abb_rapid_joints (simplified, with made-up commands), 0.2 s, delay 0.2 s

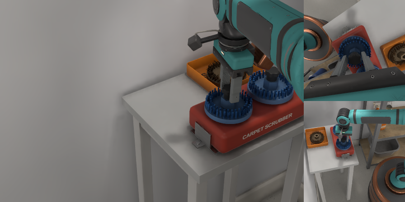R joints 21 -7 108 0 78 82, 550 -189 124, 0 0 -100, 97 -22 0, 43. Camera -140 375 753, 71 -37 -60, -49 -87 -3
MoveAbsJ [21.2,-6.6,108.3,0.2,78.1,81.7], v10, fine, tool0;
g_MoveTo 42.7;

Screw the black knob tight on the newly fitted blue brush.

MoveAbsJ [21.3,-6.7,108.4,0.4,78.1,22.8], v10, fine, tool0;
